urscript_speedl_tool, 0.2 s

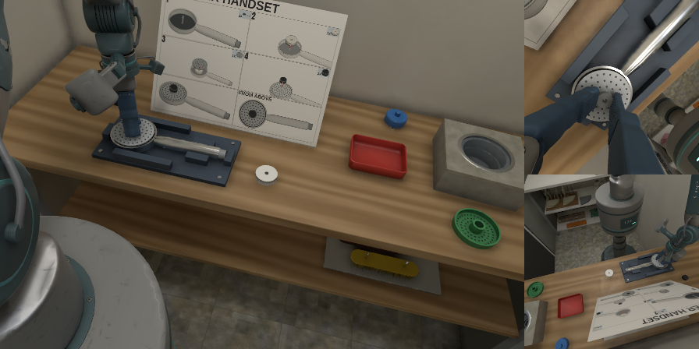R -231 590 641, 5 98 -18, 25 -18 -95, 21. Base. Camera 642, 7 74 67, 100 -9 0

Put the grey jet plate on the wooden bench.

speedl(in_tool([-0.008, 0.013, -0.098, 0.00, 0.00, 0.00]), a=5)
rq_move(222)
set_base([0.000, 0.000, 0.00])
